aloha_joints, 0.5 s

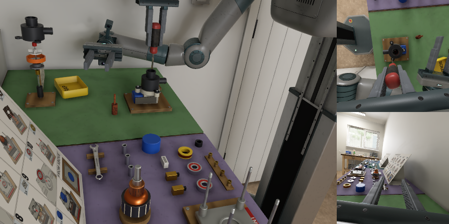R joints 23 8 15 74 92 -92 98, 655 -155 154, 26 97 0, 97 -26 0, 50. L joints 90 -13 -99 87 91 -81 -166, 460 -224 210, 0 0 -100, 100 7 0, 29. Torso joints 871. Base. Camera 734 712 484, -31 -82 -48, -95 30 10
[1.577, -0.225, -1.722, 1.519, 1.580, -1.415, -2.901, 0.23, 0.394, 0.140, 0.256, 1.289, 1.602, -1.598, 1.706, 0.39, 0.871, 0.000, 0.000, 0.000]

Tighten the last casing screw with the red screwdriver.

[1.592, -0.224, -1.723, 1.520, 1.595, -1.412, -2.392, 0.00, 0.393, 0.139, 0.255, 1.290, 1.602, -1.598, 1.704, 0.39, 0.872, 0.000, 0.000, 0.000]
